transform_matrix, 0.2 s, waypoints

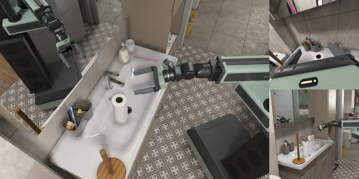R 306 735 1139, 32 90 -31, 94 -33 0, 110. Camera -261 956 1953, 54 -20 -82, -36 -93 -1
matrix: 0.104 0.943 0.315 0.306 0.290 -0.332 0.898 0.735 0.951 -0.002 -0.308 1.139; gripper: 0.110

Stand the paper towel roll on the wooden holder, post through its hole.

matrix: 0.100 0.943 0.316 0.307 0.279 -0.332 0.901 0.736 0.955 -0.002 -0.296 1.083
